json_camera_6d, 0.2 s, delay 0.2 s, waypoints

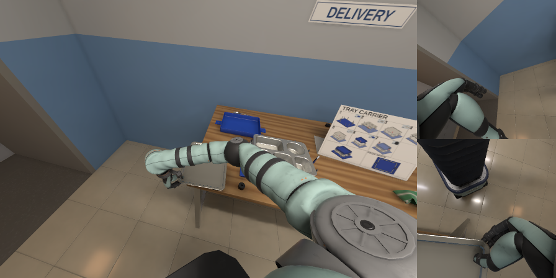R -133 193 655, 53 14 83, -52 84 18, 16, tips 12 25 104, 18 54 105, 4 54 105. L -473 -9 188, -5 73 68, 45 62 -64, 81, tips 13 10 103, 18 -89 104, 3 -90 105. Base. Head -27 37. Camera 613, 5 -73 -68
{"right": {"position": [-0.133, 0.193, 0.655], "rotation": [0.671, 0.528, -0.521, -0.515, 0.837, 0.185], "gripper": 0.016, "thumb": [0.012, 0.025, 0.104], "index": [0.018, 0.054, 0.105], "middle": [0.004, 0.054, 0.105]}, "left": {"position": [-0.473, -0.009, 0.188], "rotation": [0.891, -0.276, 0.361, 0.452, 0.620, -0.641], "gripper": 0.081, "thumb": [0.013, 0.010, 0.103], "index": [0.018, -0.089, 0.104], "middle": [0.003, -0.090, 0.105]}, "base": [0.000, 0.000, 0.000], "head": [-0.471, 0.647]}

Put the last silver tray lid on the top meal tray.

{"right": {"position": [-0.132, 0.193, 0.654], "rotation": [0.666, 0.534, -0.521, -0.519, 0.833, 0.191], "gripper": 0.006, "thumb": [0.012, 0.030, 0.104], "index": [0.018, 0.048, 0.105], "middle": [0.004, 0.048, 0.105]}, "left": {"position": [-0.473, -0.009, 0.188], "rotation": [0.891, -0.274, 0.363, 0.452, 0.620, -0.641], "gripper": 0.081, "thumb": [0.013, 0.010, 0.103], "index": [0.018, -0.089, 0.104], "middle": [0.003, -0.090, 0.105]}, "base": [0.000, 0.001, 0.000], "head": [-0.471, 0.647]}
